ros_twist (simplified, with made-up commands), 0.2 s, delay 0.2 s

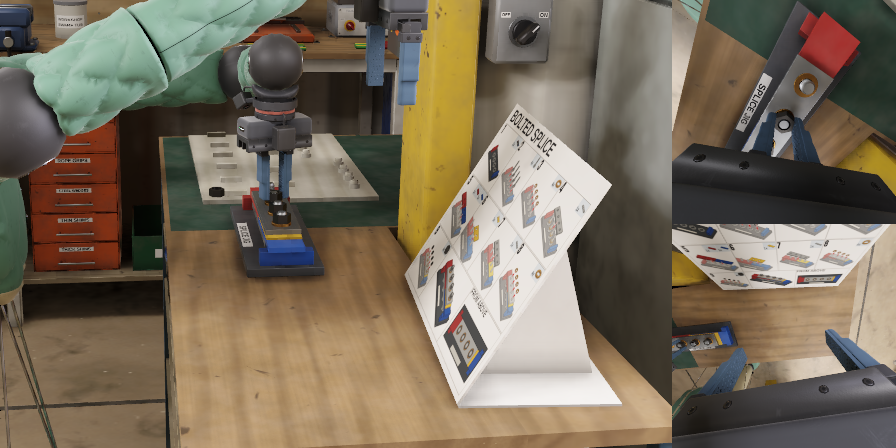R 604 -713 332, 0 0 -100, 0 -100 0, 110. L 562 -291 81, 0 1 -100, 98 20 0, 23. Camera 164 -1978 581, 27 91 -30, 96 -28 3

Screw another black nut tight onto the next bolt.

right_twist: {linear: {x: 0.000, y: 0.000, z: 0.000}, angular: {x: 0.00, y: 0.00, z: 0.00}}
right_gripper: {position: 0.110}
left_twist: {linear: {x: -0.001, y: -0.003, z: -0.001}, angular: {x: 0.03, y: -0.01, z: -0.02}}
left_gripper: {position: 0.036}
